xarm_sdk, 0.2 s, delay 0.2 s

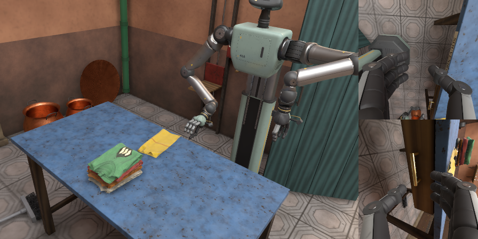R 419 -184 767, 89 0 -46, 46 -1 89, 44, tips 0 -31 145, 23 30 147, 0 30 147, -23 30 147. L 379 329 963, -1 1 -100, 100 -2 -1, 36, tips 0 28 145, 23 -26 146, 0 -26 147, -23 -26 146. Base. Camera 1685 686 1716, -70 -53 -48, -63 77 6
right.set_servo_cartesian([418.5, -183.7, 767.1, 117.2, -0.5, 89.9])
right.set_gripper_position(294)
right.move_thumb(0.0, -31.2, 145.3)
right.move_index(23.0, 30.2, 147.0)
right.move_middle(0.0, 30.1, 146.6)
right.move_ring(-23.0, 30.0, 146.6)
left.set_servo_cartesian([379.5, 328.5, 962.9, -179.4, -0.4, 89.0])
left.set_gripper_position(245)
left.move_thumb(0.0, 28.0, 145.2)
left.move_index(23.0, -25.9, 146.5)
left.move_middle(0.0, -26.0, 146.7)
left.move_ring(-23.0, -25.7, 146.4)
base.move(0.0, 0.0, 0.0)

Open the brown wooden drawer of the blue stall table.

right.set_servo_cartesian([422.6, -182.7, 761.7, 116.3, -0.6, 90.0])
right.set_gripper_position(264)
right.move_thumb(0.0, -29.2, 145.2)
right.move_index(23.0, 28.2, 147.0)
right.move_middle(0.0, 29.1, 146.6)
right.move_ring(-23.0, 29.0, 146.6)
left.set_servo_cartesian([379.6, 328.4, 962.8, -179.4, -0.4, 89.0])
left.set_gripper_position(243)
left.move_thumb(0.0, 28.3, 145.4)
left.move_index(23.0, -26.1, 146.8)
left.move_middle(0.0, -26.1, 146.6)
left.move_ring(-23.0, -25.8, 146.4)
